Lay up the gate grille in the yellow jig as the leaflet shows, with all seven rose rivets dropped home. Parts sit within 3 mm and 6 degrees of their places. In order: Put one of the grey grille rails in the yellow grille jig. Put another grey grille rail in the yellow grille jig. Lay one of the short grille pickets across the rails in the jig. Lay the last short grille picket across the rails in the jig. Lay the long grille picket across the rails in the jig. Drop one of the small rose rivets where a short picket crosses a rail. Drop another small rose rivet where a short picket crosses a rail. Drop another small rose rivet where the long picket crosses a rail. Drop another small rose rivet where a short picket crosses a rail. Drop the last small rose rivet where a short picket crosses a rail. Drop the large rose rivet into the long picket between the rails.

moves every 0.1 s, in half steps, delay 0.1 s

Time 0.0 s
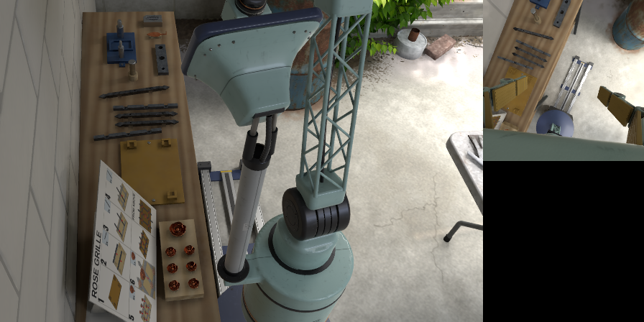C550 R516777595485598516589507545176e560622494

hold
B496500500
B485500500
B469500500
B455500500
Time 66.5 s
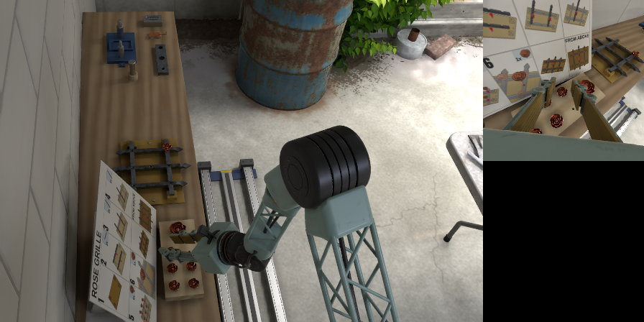C550 R482838452436568537550500587043e549666396

hold
R501514502
R501526502
R500532500
R500522500
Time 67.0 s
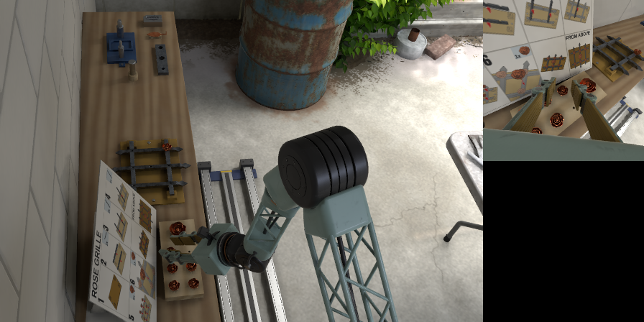C550 R483841452436568537550500587043e548669398

R500514500
R500504500
hold
R500498500500500500460
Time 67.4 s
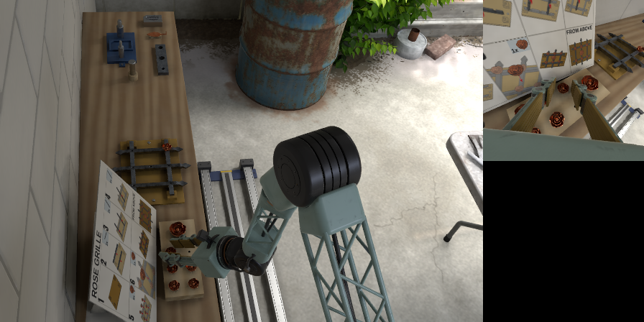C550 R482844452436568537550500587043e547671400

R500500500500500500460
R500500500500500500460
R500500500500500500462
hold
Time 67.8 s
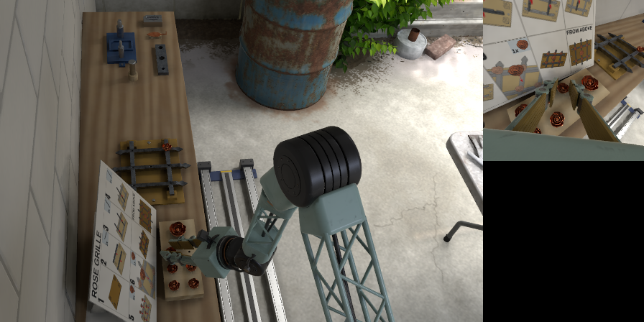C550 R482844452436568537550500587030e547671400

hold
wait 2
R500484500
R501468502
R500452511
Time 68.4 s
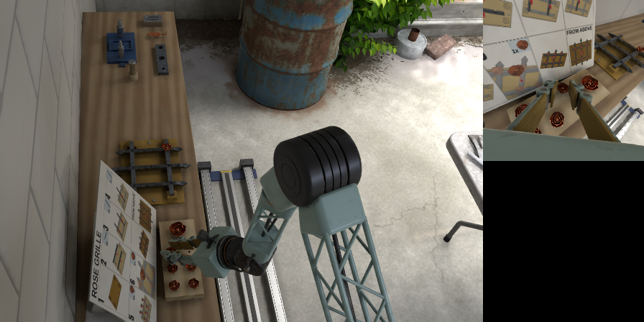C550 R482843452436567537550500587029e548671400

R496452526
R490460559
R487474591
R483490612
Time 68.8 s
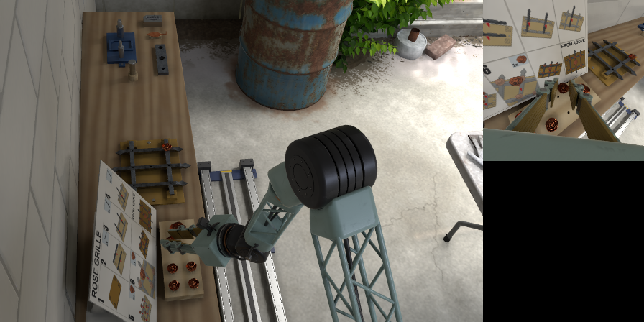C550 R482834458436568537550500587029e551664395

R482494615
R477498614
R471498615
R464500613
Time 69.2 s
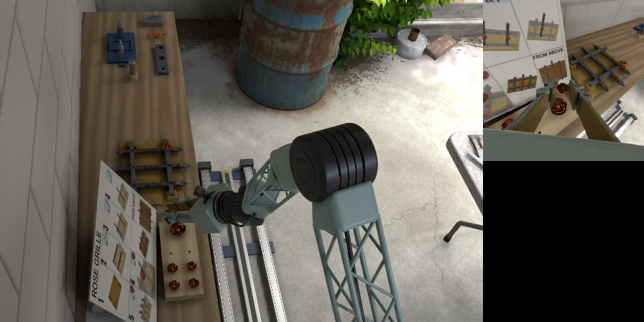C550 R478833481436569535549501587029e554670402

R461500612
R456498610
R450498606
R445498604
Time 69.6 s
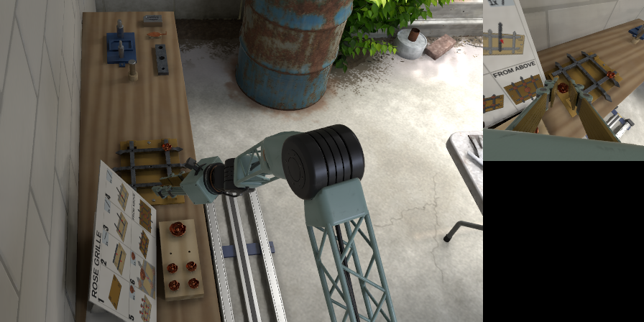C550 R470833504436569535549501587029e552680410

R439498602
R434498600
R429498598
R428500596
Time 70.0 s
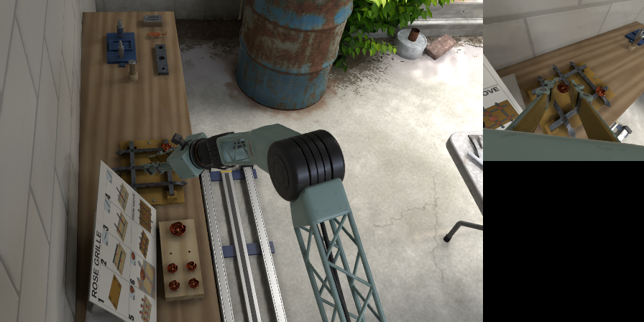C550 R458833525437569535549501587029e547693418

R429502594
R437506581
R448510566
R466514538
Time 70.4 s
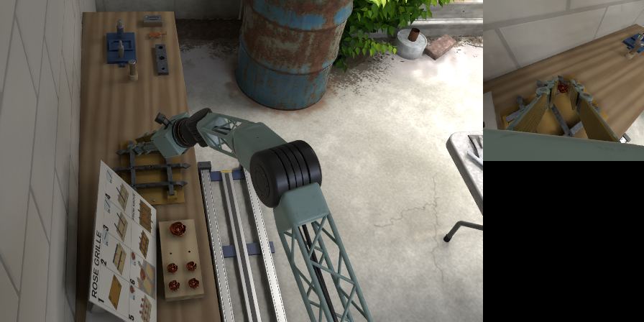C550 R445834544438570535549501587029e541710425

R483520516
R494512501
R497512497
hold
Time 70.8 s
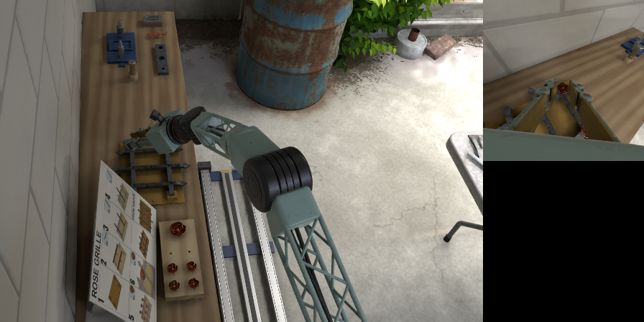C550 R441836550436568537550500587029e539717427

hold
hold
hold
R500506500
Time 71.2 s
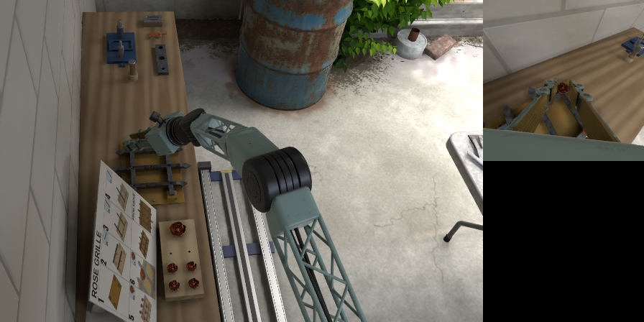C550 R441837549436568537550500587029e538718427

R500508500
R500510500
R500510500
R500514500
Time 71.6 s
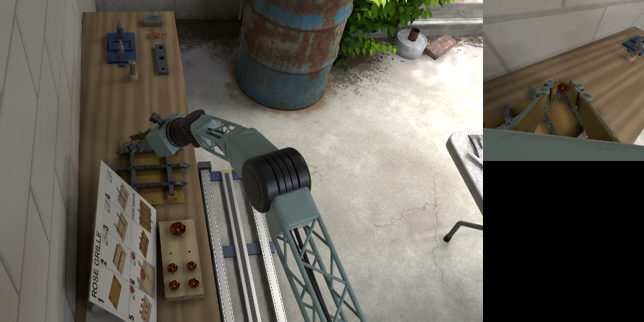C550 R441838549436568537550500587029e538718428

R500520500
R500520500
R500518500
R500512500
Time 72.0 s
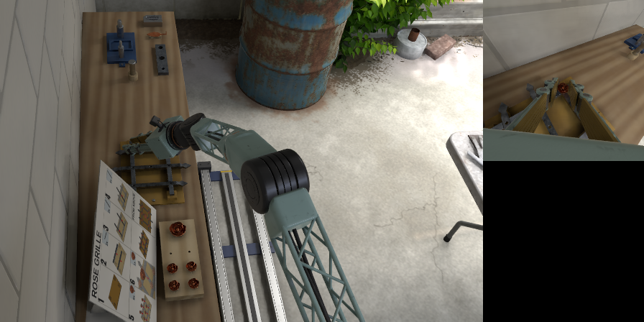C550 R441842549436568537550500587029e538721429

hold
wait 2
R500500500500500500514
hold
hold
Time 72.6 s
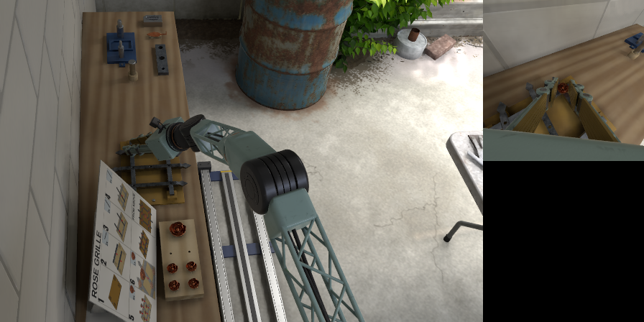C550 R441843549436568537550500587029e538722429

hold
hold
hold
R500492500
R500476500
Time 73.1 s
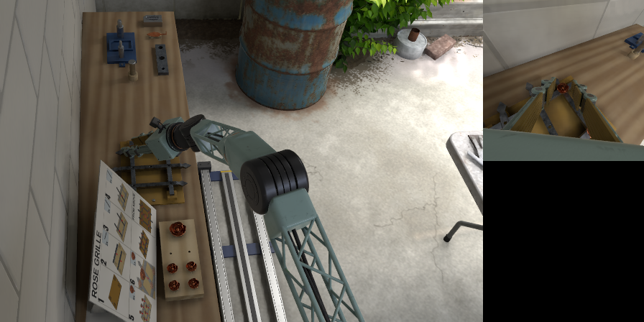C550 R441843549436568537550500587043e538722429

R505466491
R515466478
R529474455
R544484431499498498500
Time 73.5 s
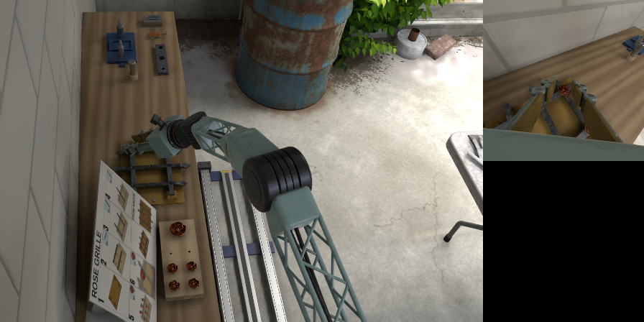C550 R442838547436567537550500587043e539716427

R554492414499496498500
R560498407497494497500
R560500402495492498500
R560502400495492498500
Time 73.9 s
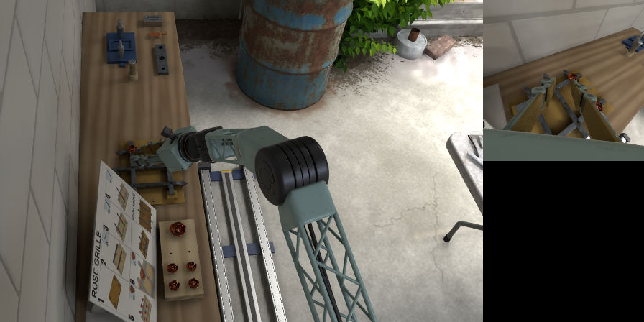C550 R453835532436567538549499587043e544700421

R559502399494492496500
R554504398494490496500
R554502398494490496500
R554504398494490496500
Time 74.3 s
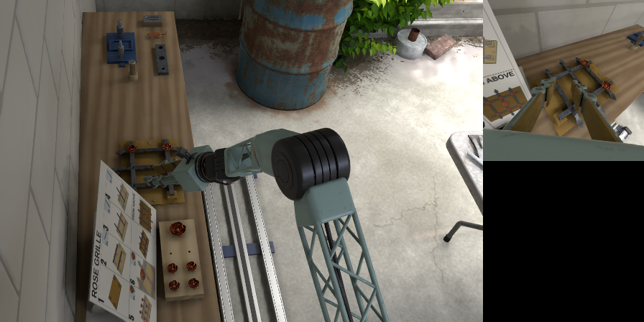C550 R465835512435567535546499589043e550686414

R553502396495490498500
R551502395495490498500
R548502394495490498500
R546502395494490496500
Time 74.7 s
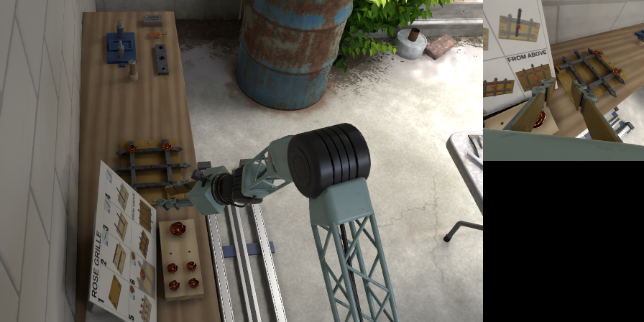C550 R477835492434568532543498590043e555676408

R545502396494490496500
R543502392495490498500
R541502393495490498500
R541504393
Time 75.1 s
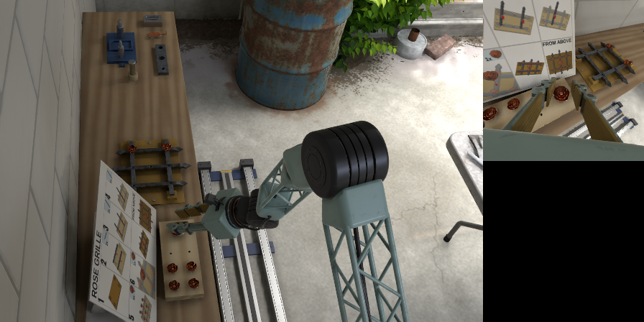C550 R487835470434569529539498592043e560668402

R539504394495492498500
R537506399
R529510420
R517516447
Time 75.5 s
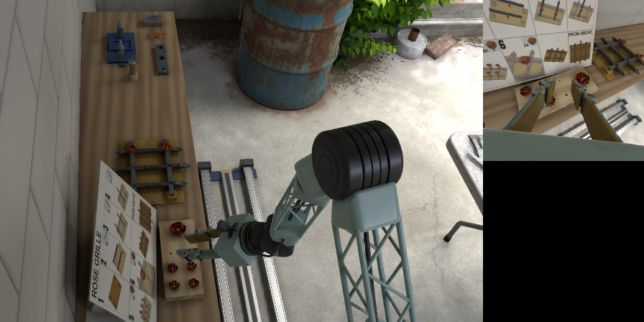C550 R496836449434570527536498593043e563662398

R506516473
R502512488
hold
R501502497
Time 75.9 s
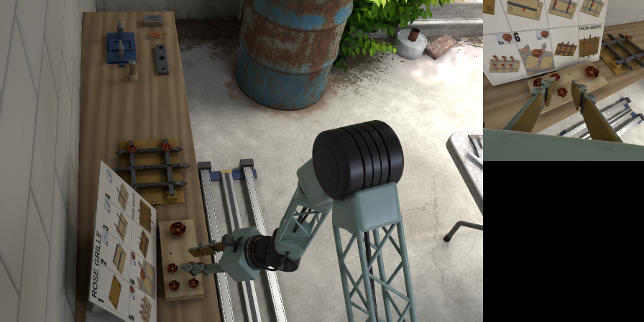C550 R498838442434571525535499594043e563663398

R499500498
hold
hold
hold
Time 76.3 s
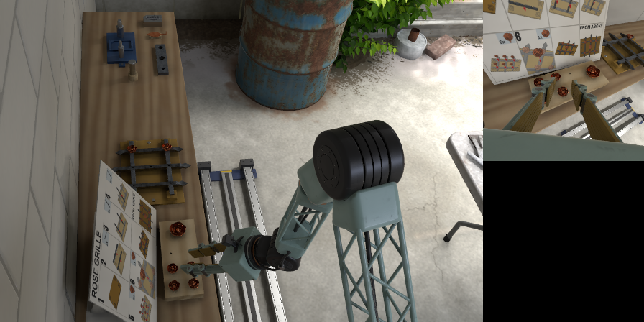C550 R498838441434571524534500594043e563663398

R501514502
R502528504
R502532504
R500522500
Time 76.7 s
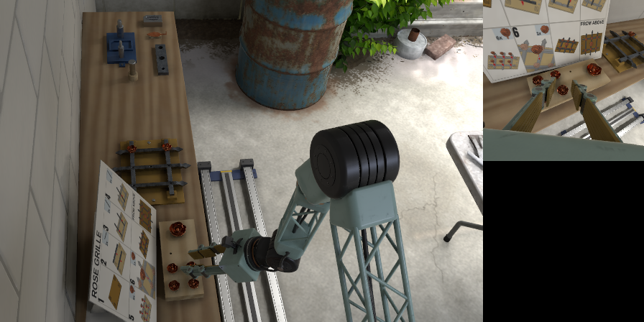C550 R498842442434571524534500594043e562665401

R500512500
hold
R500500500
R500500500500500500460
R500500500500500500460
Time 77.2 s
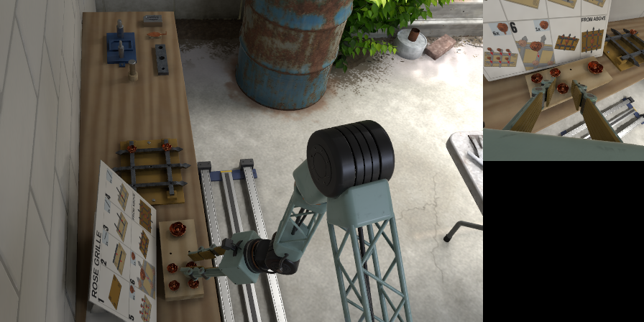C550 R498844442434571524534500594043e561668403

R500500500500500500460
R500500500500500500467
hold
hold
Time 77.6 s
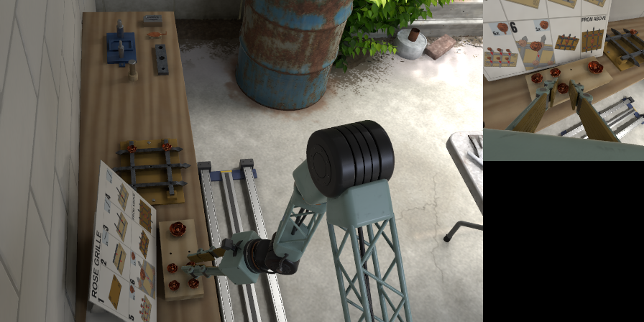C550 R498844442434571524534500594029e561668403

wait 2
R500486500
R500470500
R498454505
R494452518
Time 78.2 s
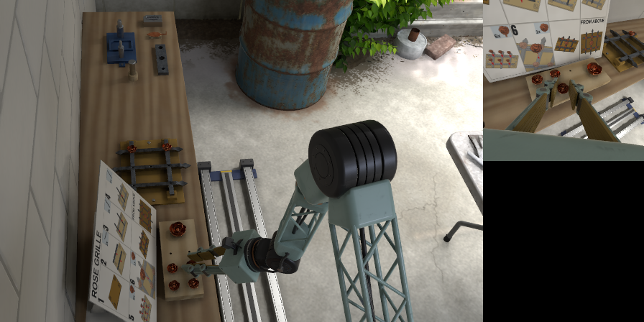C550 R498841442434571524535500594029e562665401

R488460549
R483472577
R475488598
R473494605
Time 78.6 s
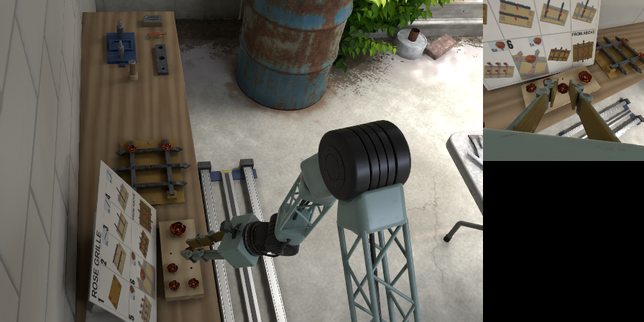C550 R496833451434571523534500594029e565661397

R472498608
R474498607
R474498607
R473500610
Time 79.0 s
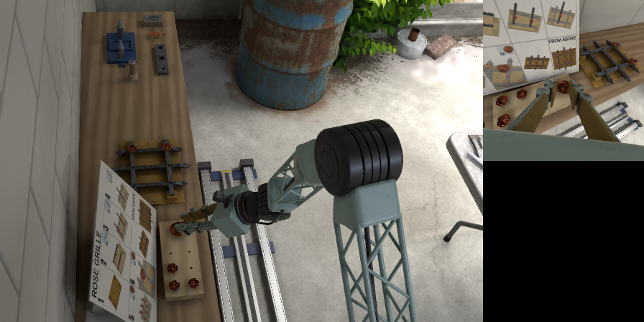C550 R490833472434572522533501594029e564667403

R472498608
R472498608
R472498608
R470498607
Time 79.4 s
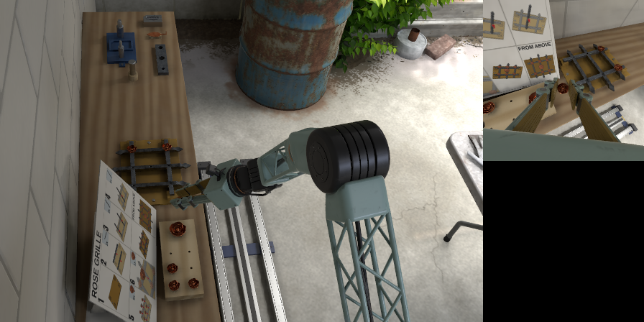C550 R485833495434572522533502594029e563676411

R470500607
R470500607
R470500608
R472502603
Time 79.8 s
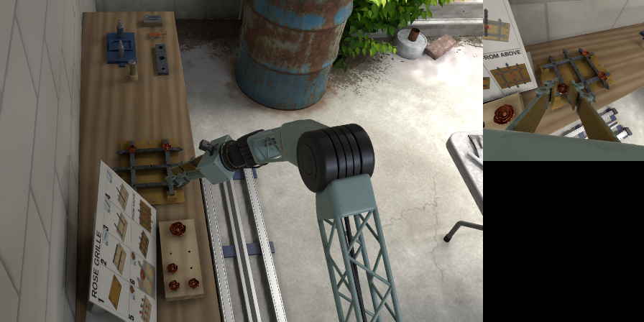C550 R479833516434572522533502594029e561687419

R476508586
R480512565
R486516539
R493516514
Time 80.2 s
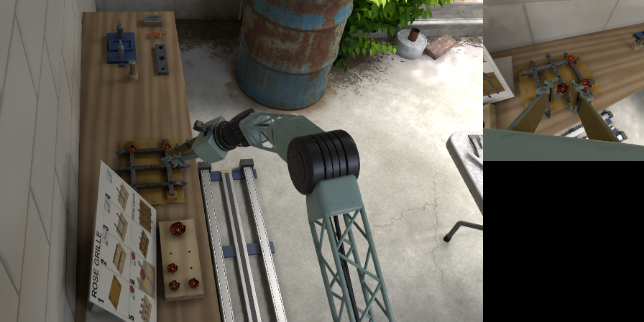C550 R474834535434572522533501594029e559701427

R498512501
R501510497
hold
hold
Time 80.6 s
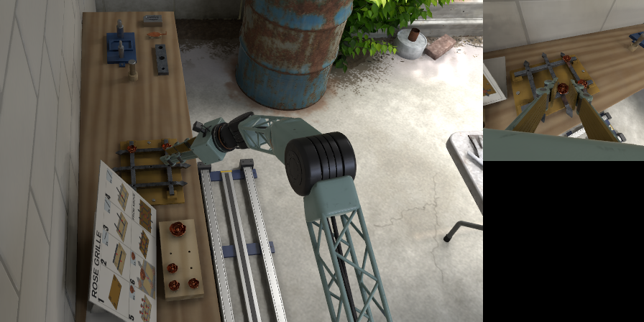C550 R473837537434571524534500594029e559703428

hold
R499504498
R499508498
R499510498
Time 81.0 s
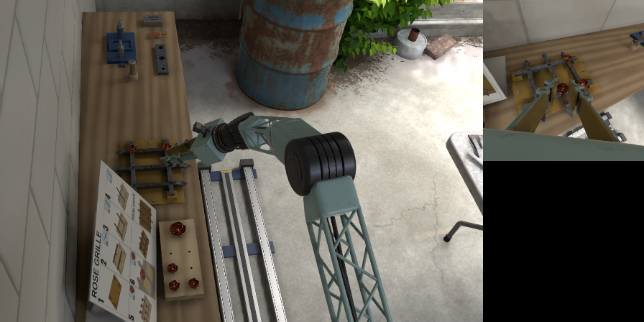C550 R473837536434571524534500594029e558703428

R500510500
R500514500
R500520500
R499522498
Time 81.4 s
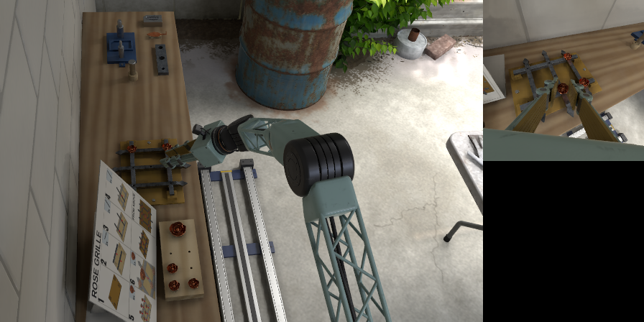C550 R473840536434571524534500594029e558705429

R499518498
R500510500
hold
hold
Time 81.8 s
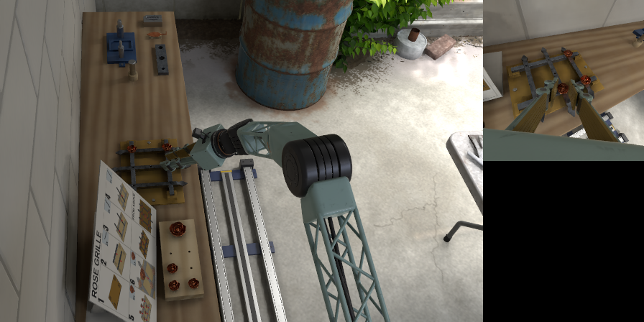C550 R473843536434571524534500594029e558707430

hold
R499500498500500500513
hold
hold
hold
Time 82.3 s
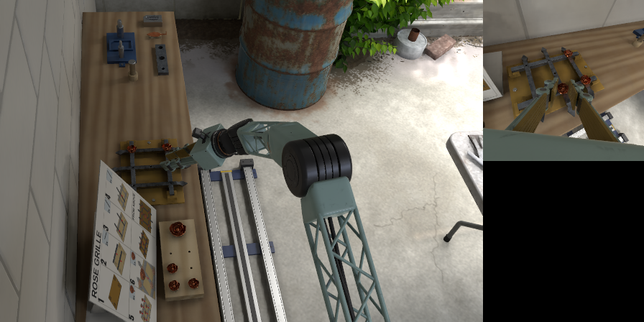C550 R473843536434571524534500594034e558707430

hold
hold
R501498502
R501486502
R501470497
